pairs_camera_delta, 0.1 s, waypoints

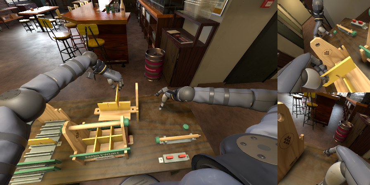R 130 58 677, -38 66 65, -6 -71 70, 96, tips 15 -12 123, 24 105 125, 7 106 126, -10 41 66, -21 39 59. L -134 -21 639, 0 70 72, -100 4 -4, 1, tips 15 -39 124, 23 -55 125, 6 -55 125, -10 -42 56, -22 -42 51. Base. Camera 658, 0 -70 -72

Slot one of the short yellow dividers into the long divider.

R: position x=+0 y=+0 z=+0 rotation rx=-0.3 ry=+0.0 rz=-0.3 thumb thumb_x=+0 thumb_y=+0 thumb_z=+1 index index_x=+0 index_y=+2 index_z=+0 middle middle_x=+0 middle_y=+0 middle_z=+0 little little_x=+0 little_y=+0 little_z=+0 | L: position x=+0 y=+14 z=+14 rotation rx=+0.1 ry=-0.7 rz=-0.7 grip=-1 thumb thumb_x=+2 thumb_y=-22 thumb_z=-9 index index_x=-2 index_y=+10 index_z=-4 middle middle_x=-1 middle_y=+10 middle_z=-5 ring ring_x=+0 ring_y=+0 ring_z=+0 little little_x=+1 little_y=+1 little_z=+1 | base forward=+0 left=+0 turn_left=+0.0
